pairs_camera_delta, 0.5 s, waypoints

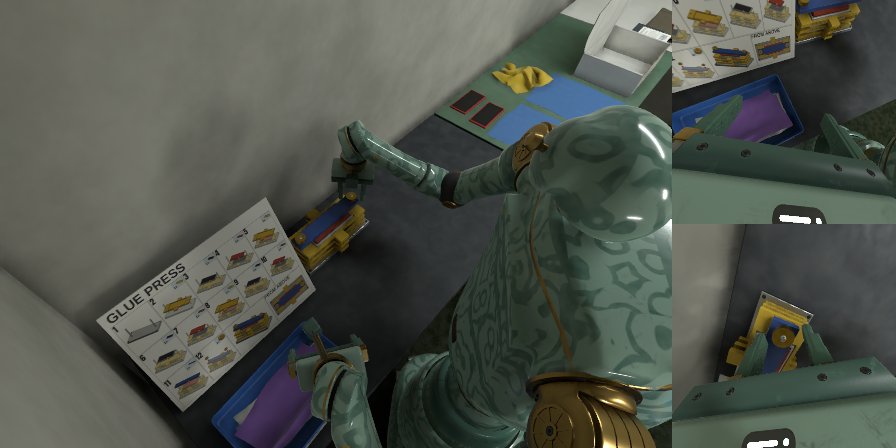R 45 -82 1166, -1 60 80, 99 9 -6, 49. L -23 240 793, -14 -2 99, 97 -20 13, 110. Base. Camera 992, 0 -60 -80

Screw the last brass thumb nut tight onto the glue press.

R: position x=+16 y=-16 z=-25 rotation rx=+0.0 ry=+0.1 rz=+0.1 grip=+9 | L: position x=+0 y=+1 z=+0 | base forward=+0 left=+0 turn_left=+0.0
